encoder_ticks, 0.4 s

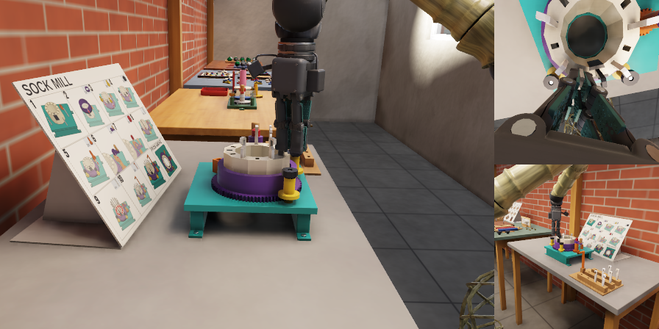R joints 130 24 56 117 -61 -63 -77, 600 6 159, -1 0 -100, -47 -88 0, 5. Torso joints 545. Base. Camera 657 751 346, 3 -95 -30, -100 -4 3
3530,2322,2686,3379,1357,1327,1166,5,545,0,0,2048

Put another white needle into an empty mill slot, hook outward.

3526,2326,2689,3380,1354,1330,1167,20,545,0,0,2048
